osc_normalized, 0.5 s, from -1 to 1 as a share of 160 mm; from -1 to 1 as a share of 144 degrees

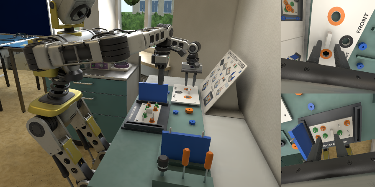R 456 18 197, 0 0 -100, 3 -100 0, 30. L 587 316 93, 0 0 -100, -100 -4 0, 30. Base. Camera 567 -849 496, -21 90 -39, 97 24 2

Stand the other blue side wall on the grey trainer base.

[0.301, -0.687, -0.099, 0.001, 0.000, 0.000, 0.46, 0.000, 0.000, 0.000, 0.000, 0.000, 0.000, 0.45, 0.000, 0.000, 0.000]
